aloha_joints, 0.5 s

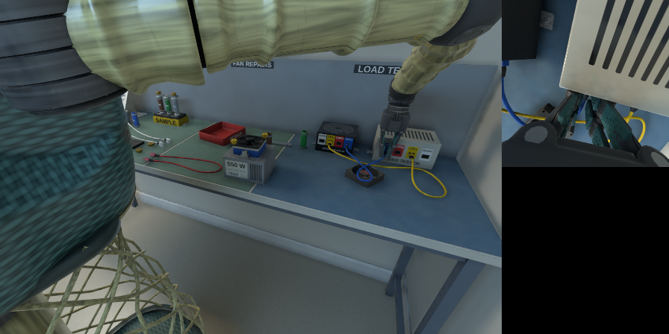R joints 99 40 50 64 113 64 2, 908 -449 909, -1 0 -100, 24 -97 0, 13. Torso joints 758. Base. Camera -30 -564 1318, 67 54 -50, 62 -79 -2
[1.720, 0.704, 0.880, 1.122, 1.966, 1.111, 0.044, 0.11, 0.758, 0.000, 0.000, 0.000]

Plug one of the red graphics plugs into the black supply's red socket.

[1.729, 0.712, 0.882, 1.133, 1.966, 1.113, 0.045, 0.25, 0.758, 0.000, 0.000, 0.000]
